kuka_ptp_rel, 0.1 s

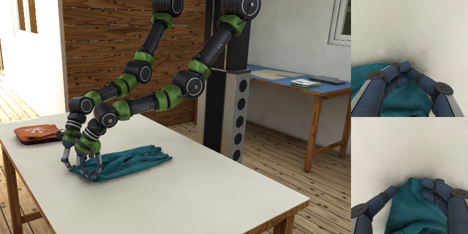R joints -12 30 51 13 -45 161, 674 -81 24, -5 0 -100, -91 -42 5, 44, tips 0 -31 145, 12 30 147, -12 30 147. L joints -14 31 51 10 -44 165, 679 55 35, -4 0 -100, 91 -41 -3, 0, tips 0 5 145, 12 -7 147, -12 -8 145. Torso joints 711. Base. Camera 1194 1069 609, -65 -70 -30, -74 67 3

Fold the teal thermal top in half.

R: PTP_REL {A1 0.00, A2 0.08, A3 -0.39, A4 0.07, A5 0.30, A6 -0.10}
R: GRIP(43.4)
L: GRIP(0.3)
